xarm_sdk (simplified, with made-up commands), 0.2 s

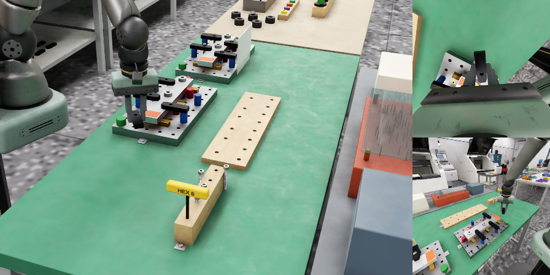R 145 -347 909, 0 0 -100, -83 56 0, 23. Base. Camera -694 -1235 1547, 68 53 -50, 63 -78 3
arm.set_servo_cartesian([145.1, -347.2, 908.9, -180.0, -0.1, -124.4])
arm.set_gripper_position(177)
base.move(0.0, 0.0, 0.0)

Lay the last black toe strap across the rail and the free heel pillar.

arm.set_servo_cartesian([201.6, -339.6, 912.9, -180.0, -0.1, -111.9])
arm.set_gripper_position(3)
base.move(-0.2, 0.0, 0.0)
